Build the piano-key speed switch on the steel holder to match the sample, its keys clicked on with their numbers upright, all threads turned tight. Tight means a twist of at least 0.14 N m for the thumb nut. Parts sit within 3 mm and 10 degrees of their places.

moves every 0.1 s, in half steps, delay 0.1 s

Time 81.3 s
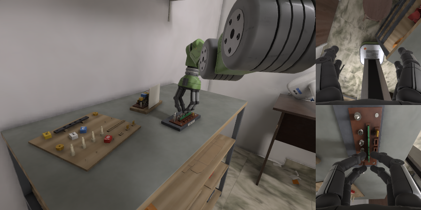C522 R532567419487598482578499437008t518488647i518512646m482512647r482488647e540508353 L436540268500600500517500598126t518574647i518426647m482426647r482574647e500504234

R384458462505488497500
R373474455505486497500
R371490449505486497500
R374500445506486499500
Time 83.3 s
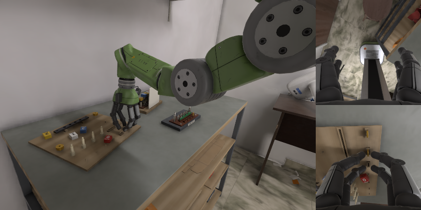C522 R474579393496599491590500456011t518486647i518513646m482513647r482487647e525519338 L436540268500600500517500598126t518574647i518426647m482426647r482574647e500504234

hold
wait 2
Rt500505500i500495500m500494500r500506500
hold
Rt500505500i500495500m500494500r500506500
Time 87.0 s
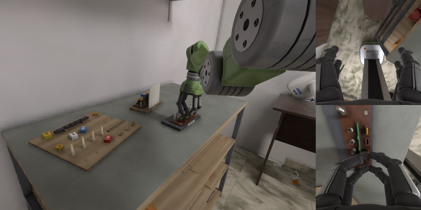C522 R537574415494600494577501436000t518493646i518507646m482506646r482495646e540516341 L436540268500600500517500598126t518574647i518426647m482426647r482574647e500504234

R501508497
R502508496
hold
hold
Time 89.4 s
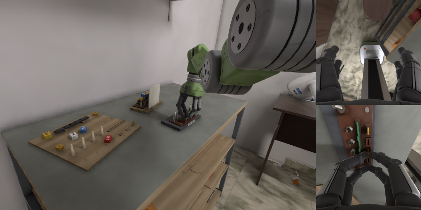C522 R537575414490599489578501437001t518492647i518509647m482507647r482493647e541515344 L436540268500600500517500598126t518574647i518426647m482426647r482574647e500504234

Rt500498500i500502500m500502500r500498500
Rt500497500i500503500m500503500r500497500
Ri500502500m500503500r500496500
Rm500503500
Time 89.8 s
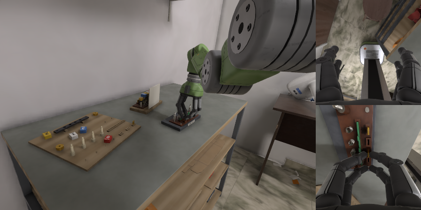C522 R537575414490599489578501437006t518489647i518511647m482509647r482491647e541515344 L436540268500600500517500598126t518574647i518426647m482426647r482574647e500504234

hold
R501494497
R498470497
R486446497500498500500
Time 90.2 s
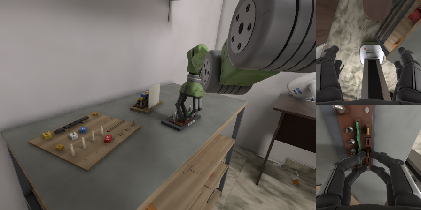C522 R537573414490599489578501437008t518488647i518512647m482512647r482488647e541514344 L436540268500600500517500598126t518574647i518426647m482426647r482574647e500504234

R442438493500494500500
R395448489498488501500
R368466482497486502500
R358482478495484503500
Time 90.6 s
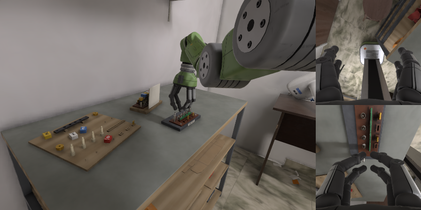C522 R523564413490599488581501441008t518488647i518512647m482512647r482488647e536511345 L436540268500600500517500598126t518574647i518426647m482426647r482574647e500504234

R357498472495484503500
R360510470497484502500
R369526465497486502500
R383538465498488504500e460510508 Le500502500
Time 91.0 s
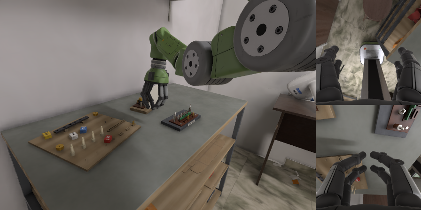C522 R490565407492598484588499452008t518488647i518512647m482512647r482488647e527512347 L436540268500600500517500598126t518574647i518426647m482426647r482574647e500504234

R422546472498492504500
R460546484
R489530493
hold
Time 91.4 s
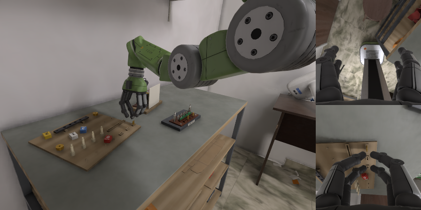C522 R479574403492598482590499455008t518488647i518512647m482512647r482488647e523514348 L436540268500600500517500598126t518574647i518426647m482426647r482574647e500505234

R503500498
hold
R501502497t500498500i500502500m500502500r500498500
R501510497
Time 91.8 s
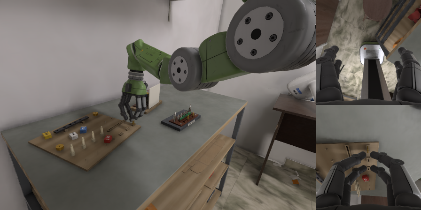C522 R479574403491598482589500455008t518488647i518512647m482512647r482488647e523515347 L436540268500600500517500598126t518574647i518426647m482426647r482574647e500505234

R502518499
R502520499
R502518499
R501512497
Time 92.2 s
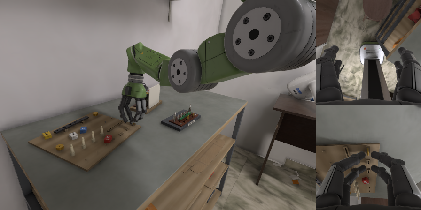C522 R479578403491598482589500455011t518486647i518514647m482514647r482486647e523516348 L436540268500600500517500598126t518574647i518426647m482426647r482574647e500505234

R501504497
hold
hold
Rt500505500i500495500m500495500r500506500
hold
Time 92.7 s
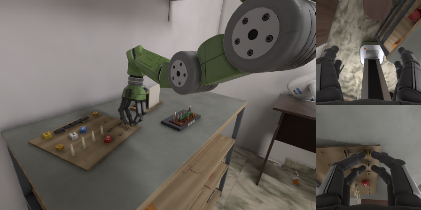C522 R479579403491598482589500455010t518487647i518513647m482513647r482487647e523516348 L436540268500600500517500598126t518574647i518426647m482426647r482574647e500505234

Rt500505500i500495500m500494500r500506500
Rt500505500i500495500m500494500r500506500
R503486498t500505500i500495500m500495500
R504464500t500503499i500496498m500496498r500504498
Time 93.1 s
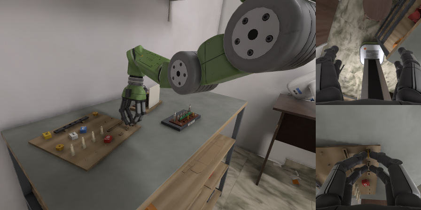C522 R479578403491598482589500455000t518493647i518509648m482507647r482493648e524516347 L436540268500600500517500598126t518574647i518426647m482426647r482574647e500505234

R527444510500504500500t500505496i500491495m500492495r500509495
R561436524500508500500t500508494i500486492m500487492r500513492
R593446535500510500500m500488494
R611460541500510500500t500509496i500488494r500512494
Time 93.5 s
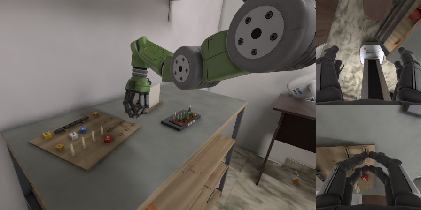C522 R487568407490598483588500452000t518493646i518507646m482506646r482495646e527512348 L436540268500600500517500598126t518574647i518426647m482426647r482574647e500505234

R620476540500512500500i500488495
R625486537499512498500
R628496530499512498500
R627502524499512498500
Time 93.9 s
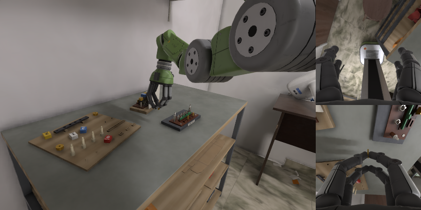C522 R514564416488598484583501444000t518493646i518507646m482506646r482495646e535509350 L436540268500600500517500598126t518574647i518426647m482426647r482574647e500505234

R625512518501512497500
R619520515502512499500
R596530508502508499500
R563534504499506498500
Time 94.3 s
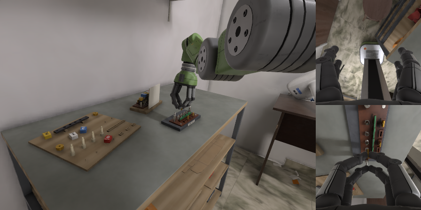C522 R536567419486598485578501438000t518493646i518507646m482506646r482495646e542510352 L436540268500600500517500598126t518574647i518426647m482426647r482574647e500505234

R532528499
R511514498
R503502498502500499500
hold
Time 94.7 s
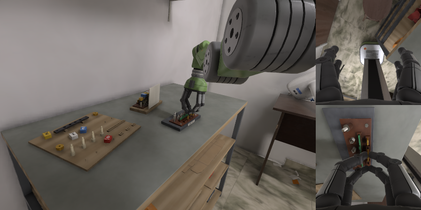C522 R541572419487598484577500436000t518493646i518507646m482506646r482495646e543511352 L436540268500600500517500598126t518574647i518426647m482426647r482574647e500505234

hold
R501504497503498498500
R501508497503496498500
R501508497
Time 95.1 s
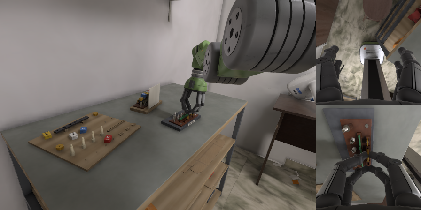C522 R542573419488598486578500437000t518493646i518507646m482506646r482495646e543512351 L436540268500600500517500598126t518574647i518426647m482426647r482574647e500505234

R501506497
R501508497
R502508496
hold
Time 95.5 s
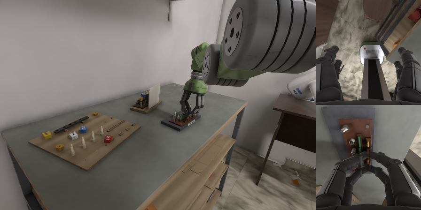C522 R541574419488598486578500438000t518493646i518507646m482506646r482495646e542512351 L436540268500600500517500598126t518574647i518426647m482426647r482574647e500505234

hold
R502502499
R502502499
hold
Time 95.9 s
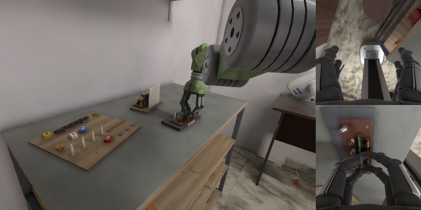C522 R542575419488598486578501438000t518493646i518507646m482506646r482495646e542512351 L436540268500600500517500598126t518574647i518426647m482426647r482574647e500505234

R502496496
R502492496
R502494499500504500500
R501496497498506501500
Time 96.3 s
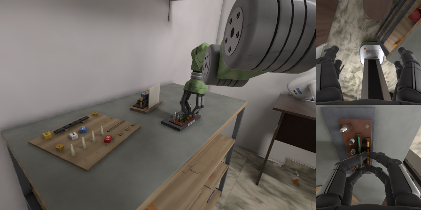C522 R542574419488598486578500437000t518493646i518507646m482506646r482495646e542512351 L436540268500600500517500598126t518574647i518426647m482426647r482574647e500505234

R501498497
R501500497498502501500
R501506497
R502508499
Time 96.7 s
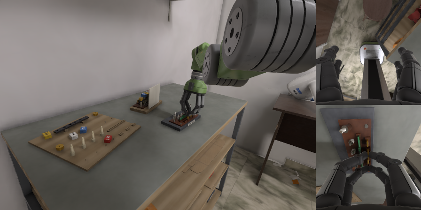C522 R541574419487598485576500435000t518493646i518507646m482506646r482495646e543512352 L436540268500600500517500598126t518574647i518426647m482426647r482574647e500505234

R502504499
hold
hold
hold
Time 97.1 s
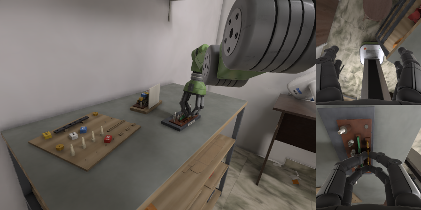C522 R541575419487598485576500435000t518493646i518507646m482506646r482495646e543512352 L436540268500600500517500598126t518574647i518426647m482426647r482574647e500505234

Rt500506498i500490496m500491496r500509496
Rt500502499i500497499m500497499r500503499
Rt500499500i500501500m500501500r500499500
Ri500501500m500501500r500499500
Rt500498500i500502500m500502500r500498500
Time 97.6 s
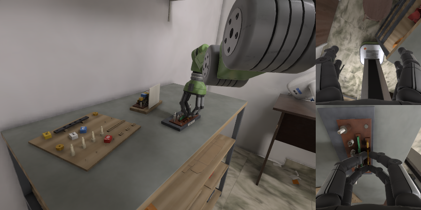C522 R541575419487598485576500435002t518491646i518509647m482507646r482493646e543512352 L436540268500600500517500598126t518574647i518426647m482426647r482574647e500505234

Rt500498500i500502500m500502500r500498500
hold
Rm500502500r500497500
R501494497t500499500i500501500m500502500r500497500
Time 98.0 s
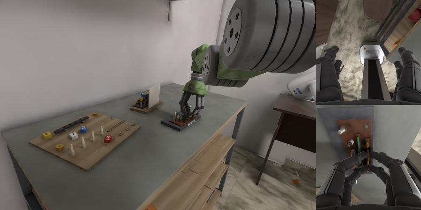C522 R541575419487598485576500435005t518489646i518510647m482509646r482491646e543512352 L436540268500600500517500598126t518574647i518426647m482426647r482574647e500505234

R495474499502502499500t500499500i500501500m500502500
R479452501502506499500t500499500i500501500
R440444506502516499500i500501500r500499500
R401450506502524499500m500501500
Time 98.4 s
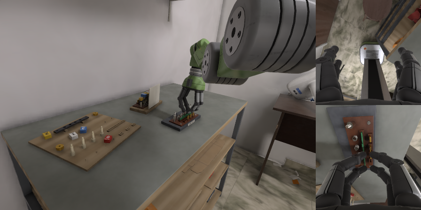C522 R536568420487598487573500431007t518488646i518511647m482511646r482489646e541510351 L436540268500600500517500598126t518574647i518426647m482426647r482574647e500505234

R376462500502528499500
R368472491502530499500
R365482481502530499500
R368488470502530499500
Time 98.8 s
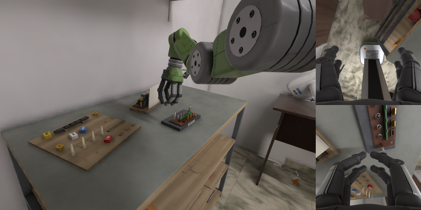C522 R509562419487599491557500418008t518488646i518512647m482512646r482488646e533512350 L436540268500600500517500598126t518574647i518426647m482426647r482574647e500505234

R370492459502530499500
R372494451502530499500
R374498443502528499500
R378502433502528499500
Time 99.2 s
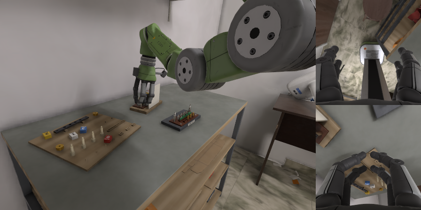C522 R479561408488599495536500407008t518488646i518512647m482512646r482488646e525516347 L436540268500600500517500598126t518574647i518426647m482426647r482574647e500505234

R385506425501530497500
R390510419501530497500
R401520413500530500500
R416526415500530500500
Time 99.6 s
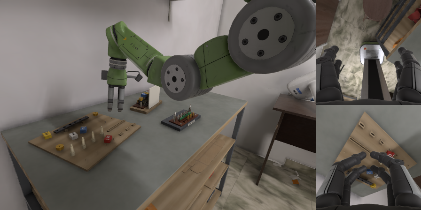C522 R457564392490599499515500401008t518488646i518512647m482512646r482488646e518519342 L436540268500600500517500598126t518574647i518426647m482426647r482574647e500505234

R444532434500524500500
R468534459500514500500
R489522481
R499508494
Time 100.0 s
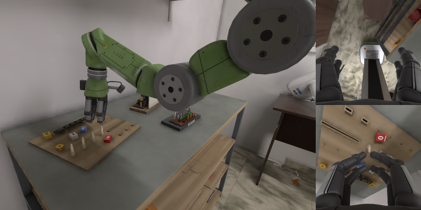C522 R450570384491600500506500400008t518488646i518512647m482512646r482488646e516522338 L436540268500600500517500598126t518574647i518426647m482426647r482574647e500505234

hold
hold
R502512499t500497500i500503500m500503500r500497500
R502524499t500496500i500504500m500504500r500496500
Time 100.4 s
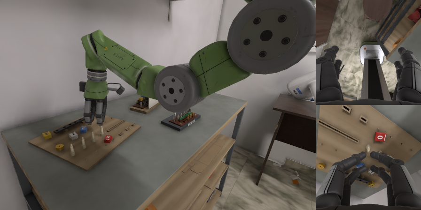C522 R450572384490600499507500400010t518487646i518513647m482513646r482487646e516523338 L436540268500600500517500598126t518574647i518426647m482426647r482574647e500505234

R502530499t500496500
R502524499
R501514497
R502506499
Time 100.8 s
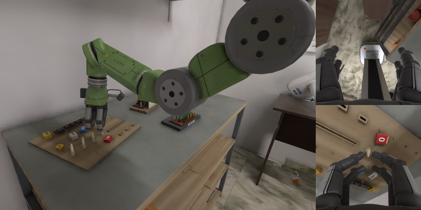C522 R450576384490600499507500400016t518484646i518516647m482516646r482485646e517524338 L436540268500600500517500598126t518574647i518426647m482426647r482574647e500505234

hold
hold
hold
R501500497t500505500i500495500m500496500r500504500
hold
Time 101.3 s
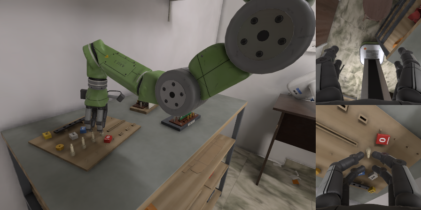C522 R450577384490600499507500400012t518486647i518514647m482514646r482486646e517524338 L436540268500600500517500598126t518574647i518426647m482426647r482574647e500505234

R501500497t500505500i500495500m500496500r500504500
Rt500505500i500495500m500496500r500504500
Rt500505500i500495500m500496500r500504500
R503494498t500499500i500499500m500496500r500504500
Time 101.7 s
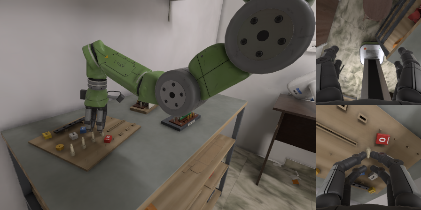C522 R450577384490600499507500400005t518490647i518511647m482510646r482490646e517524338 L436540268500600500517500598126t518574647i518426647m482426647r482574647e500505234

R504474500i500500499m500496500r500505500
R511448507t500499499m500496500r500505500
R536430529500502500500t500503499i500496499m500499500r500501500
R567428553t500506498i500491497m500495497r500505497
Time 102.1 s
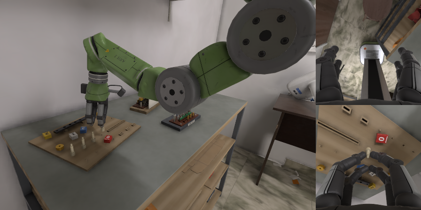C522 R453568387490599500506500400007t518489647i518511647m482508647r482493647e517522338 L436540268500600500517500598126t518574647i518426647m482426647r482574647e500505234

R593442570500504500500t500509497i500486495m500490495r500509495
R608460575t500510496i500485493m500488494r500512494
R615476571501504497500
R620482568t500510496
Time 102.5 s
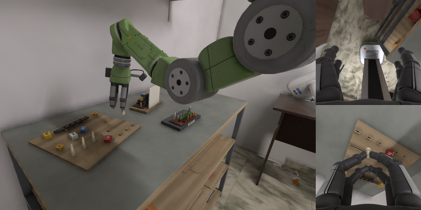C522 R474559402489599500504500400003t518490647i518509647m482506646r482495646e524519342 L436540268500600500517500598126t518574647i518426647m482426647r482574647e500505234

R625490560501504497500i500486494
R628496554
R630502545501504497500
R633508539
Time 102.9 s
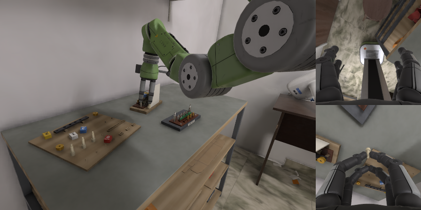C522 R502558414490599500501500400003t518490647i518509647m482506646r482495646e531517344 L436540268500600500517500598126t518574647i518426647m482426647r482574647e500505234

R631518531501502497500
R618528522501502497500
R587536513501502497500
R552536506501502497500
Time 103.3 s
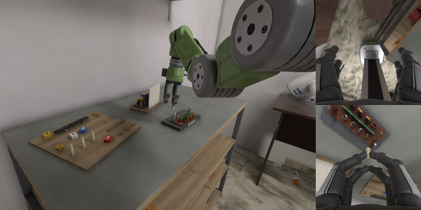C522 R523564419490600500500500400003t518490647i518509647m482506646r482495646e537518344 L436540268500600500517500598126t518574647i518426647m482426647r482574647e500505234

R523522500
hold
R502500496
hold
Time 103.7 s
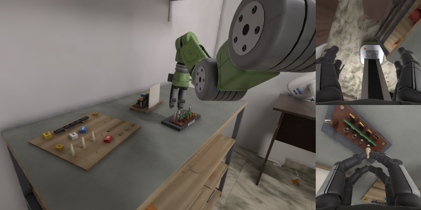C522 R525566419491600501499501400003t518490647i518509647m482506646r482495646e538519343 L436540268500600500517500598126t518574647i518426647m482426647r482574647e500505234

hold
R503502498498500501500
R503506498498500504500
R502508499
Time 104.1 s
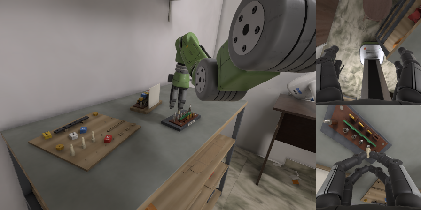C522 R525567419490600500499500400003t518490647i518509647m482506646r482495646e538519344 L436540268500600500517500598126t518574647i518426647m482426647r482574647e500505234

R502506499
R502508499
R502510496
hold
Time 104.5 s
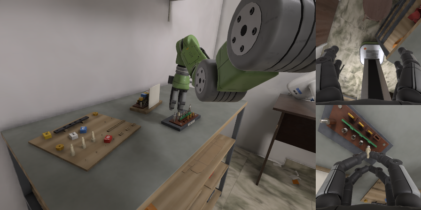C522 R525569419490599499499499400003t518490647i518509647m482506646r482495646e538520344 L436540268500600500517500598126t518574647i518426647m482426647r482574647e500505234

hold
R502498499
hold
Rt500507497i500489495m500492496r500508496
Rt500502499i500496499m500497499r500503499
Rt500499500i500501500m500501500r500499500
Rt500499500i500501500m500501500r500499500
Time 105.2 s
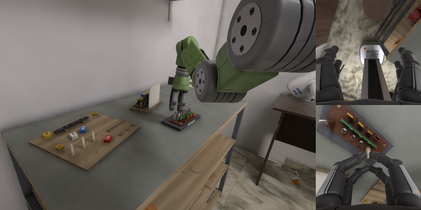C522 R525570419490599499499499400004t518490647i518510647m482507646r482494646e538520344 L436540268500600500517500598126t518574647i518426647m482426647r482574647e500505234

Rt500498500i500502500m500502500r500498500
Rt500498500i500502500m500502500r500498500
Rt500495500i500505500m500506500r500493500
Rm500507500r500493500
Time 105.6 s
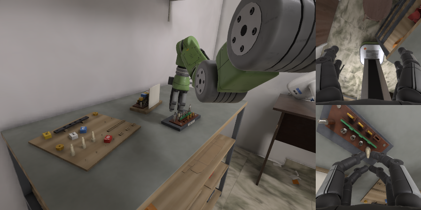C522 R525570419490599500499499400009t518487647i518512647m482509646r482492646e538520344 L436540268500600500517500598126t518574647i518426647m482426647r482574647e500505234

Rt500498500
Rm500504501r500496501
R498496497
R486480497
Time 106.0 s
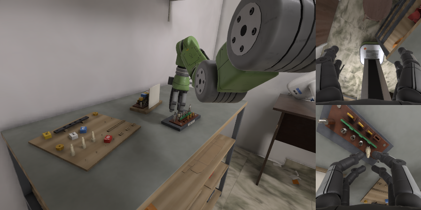C522 R525570419490599500499499400016t518484647i518516647m482515646r482485646e538520344 L436540268500600500517500598126t518574647i518426647m482426647r482574647e500505234

R468466494
R428466485500498500500
R390476475
R369486465500496500500
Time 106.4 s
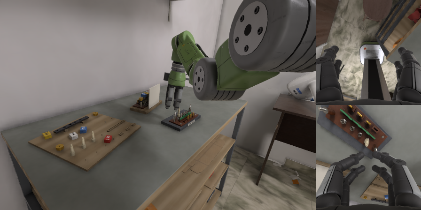C522 R514564417490600500500500400016t518484647i518516647m482516647r482484647e534519344 L436540268500600500517500598126t518574647i518426647m482426647r482574647e500505234

R368492456
R372494446499496503500
R374496438
R379500431501498502500
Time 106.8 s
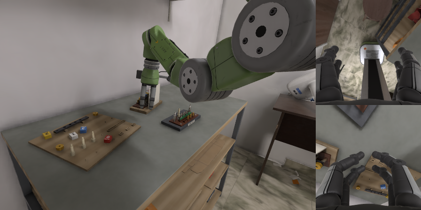C522 R487563408491600499502500400016t518484647i518516647m482516647r482484647e527520342 L436540268500600500517500598126t518574647i518426647m482426647r482574647e500505234

R382500424501498502500
R387504416499496503500
R391508412499496503500
R402514407
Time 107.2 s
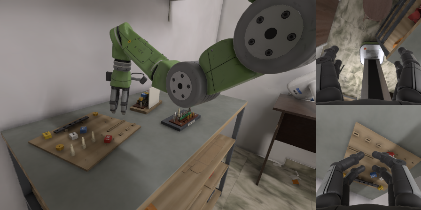C522 R463564393491600500504500400016t518484647i518516647m482516647r482484647e520521339 L436540268500600500517500598126t518574647i518426647m482426647r482574647e500505234

R413518410499498503500
R438524428
R464526452499498503500
R486518476
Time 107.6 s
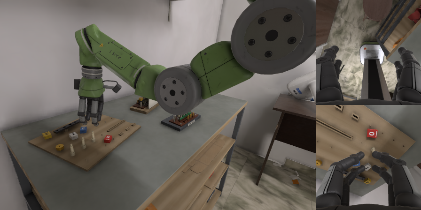C522 R446569376490600500506500400016t518484647i518516647m482516647r482484647e516524335 L436540268500600500517500598126t518574647i518426647m482426647r482574647e500505234

hold
hold
R502498499500500500500
hold
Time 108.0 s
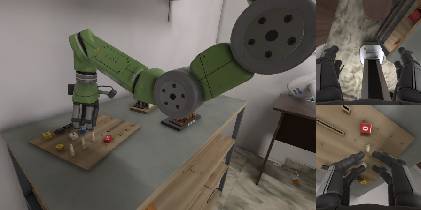C522 R446570375490599500506500400016t518484647i518516647m482516647r482484647e516524335 L436540268500600500517500598126t518574647i518426647m482426647r482574647e500505234

hold
R502512499
R502526499
R502530499
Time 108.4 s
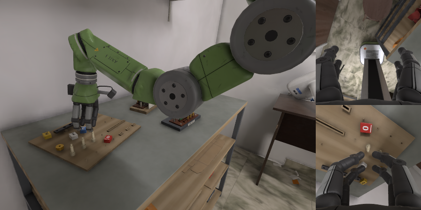C522 R445571375490599500506500400016t518484647i518516647m482516647r482484647e516525335 L436540268500600500517500598126t518574647i518426647m482426647r482574647e500505234

R502524499
R502514499
R502506499
hold
